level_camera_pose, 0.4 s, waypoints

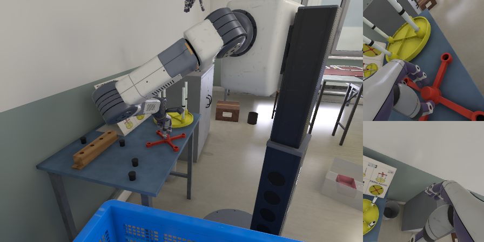R 70 -100 1303, 0 100 0, -78 0 63, 96, tips 15 -12 123, 21 106 124, 4 106 125, -13 107 122, -28 104 102. L -72 492 936, 0 100 0, -17 0 -99, 34, tips 15 -22 124, 24 -71 125, 6 -71 125, -10 -40 66, -22 -39 59. Base. Camera 1273, 0 41 91, 100 -1 0
R517475576500600500422500563096t500500500i500500500m500500500r500500500l500500500 L482623484500600500483500401034t500500500i500500500m500500500r500500500l500500500 B500500500

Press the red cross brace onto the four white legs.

L482625484500600500483500401020t500494500i500508500m500508500
